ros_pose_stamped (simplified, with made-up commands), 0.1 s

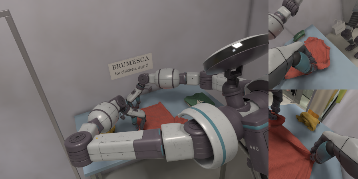R 853 169 41, 0 -1 -100, 11 99 -1, 0, tips 21 46 154, 31 63 155, 6 63 154. L 620 237 69, 0 1 -100, 9 100 1, 0, tips 21 -46 154, 30 -64 155, 6 -61 153. Base. Camera -385 609 1030, 80 -30 -53, -42 -90 -13
right_pose: {position: {x: 0.8525, y: 0.1687, z: 0.0414}, orientation: {x: -0.056, y: -0.998, z: 0.003, w: 0.001}}
right_gripper: {position: 0.0000}
right_thumb: {thumb_x: 0.0206, thumb_y: 0.0459, thumb_z: 0.1538}
right_index: {index_x: 0.0309, index_y: 0.0634, index_z: 0.1552}
right_middle: {middle_x: 0.0056, middle_y: 0.0628, middle_z: 0.1542}
left_pose: {position: {x: 0.6202, y: 0.2372, z: 0.0690}, orientation: {x: -0.046, y: -0.999, z: -0.005, w: 0.002}}
left_gripper: {position: 0.0000}
left_thumb: {thumb_x: 0.0206, thumb_y: -0.0460, thumb_z: 0.1542}
left_index: {index_x: 0.0296, index_y: -0.0638, index_z: 0.1553}
left_middle: {middle_x: 0.0062, middle_y: -0.0612, middle_z: 0.1530}
base: {forward: 0.0000, left: 0.0000, turn_left: 0.000}

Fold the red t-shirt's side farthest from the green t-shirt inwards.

right_pose: {position: {x: 0.8517, y: 0.1623, z: 0.0444}, orientation: {x: -0.056, y: -0.998, z: 0.003, w: 0.002}}
right_thumb: {thumb_x: 0.0253, thumb_y: 0.0812, thumb_z: 0.1388}
right_index: {index_x: 0.0279, index_y: 0.0384, index_z: 0.1434}
right_middle: {middle_x: 0.0066, middle_y: 0.0531, middle_z: 0.1490}
left_pose: {position: {x: 0.6181, y: 0.2195, z: 0.0730}, orientation: {x: -0.046, y: -0.999, z: -0.005, w: 0.002}}
left_thumb: {thumb_x: 0.0253, thumb_y: -0.0837, thumb_z: 0.1375}
left_index: {index_x: 0.0284, index_y: -0.0391, index_z: 0.1442}
left_middle: {middle_x: 0.0068, middle_y: -0.0529, middle_z: 0.1483}
base: {forward: -0.0001, left: 0.0000, turn_left: 0.000}
